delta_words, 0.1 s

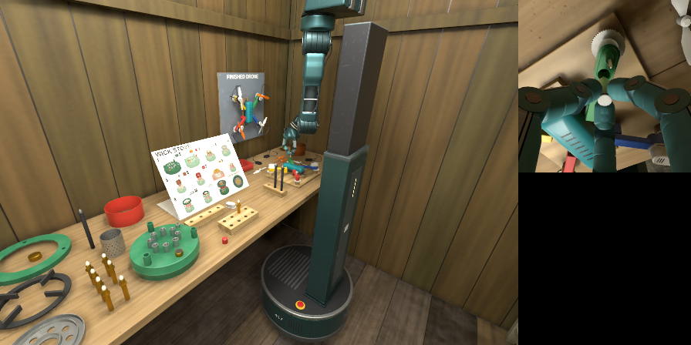R 205 466 1383, 3 100 -1, 98 -3 -20, 8, tips 0 -12 152, 10 6 152, -12 7 152. Base. Camera 1352, 0 40 92, 100 -1 0

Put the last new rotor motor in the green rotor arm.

R down 9 away 1 tipright 1 close 8t500505498i493496496m506496497 B500500500
